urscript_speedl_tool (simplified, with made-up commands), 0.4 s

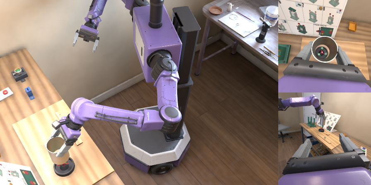R -268 1073 1198, -13 7 -99, -93 -35 10, 94. L -318 1100 636, -58 75 -33, -51 -1 86, 75. Base. Camera 2181, 1 77 64, 100 -1 0

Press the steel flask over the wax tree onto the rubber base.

right: speedl(in_tool([0.000, 0.000, 0.000, 0.00, 0.00, 0.00]), a=5)
right: rq_move(0)
left: speedl(in_tool([-0.004, 0.000, 0.000, 0.00, 0.00, 0.00]), a=5)
left: rq_move(79)
set_base([0.000, 0.000, 0.000])
